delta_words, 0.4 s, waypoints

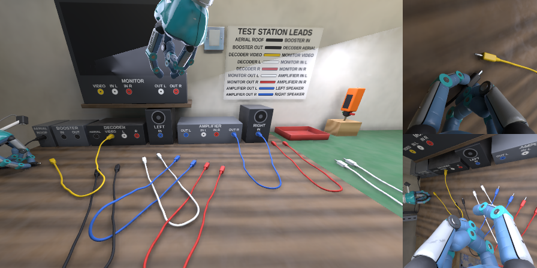R -71 -24 308, -45 76 47, 52 66 -55, 0, tips 0 16 97, 15 0 123, 0 -16 72, -15 0 123. L -532 227 355, 47 86 22, 78 -52 36, 0, tips 0 -16 97, 9 0 121, 0 16 71, -11 0 122. Base. Head 0 20. Camera 1060, 0 35 94, 100 0 0

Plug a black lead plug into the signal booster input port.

R right 1 near 1t500507489i500500500m500499508r500500500 L right 10 up 25 near 5 ccw 7 tipright 1t500493488i483500490m500501508r518500490 B500500500 E497500
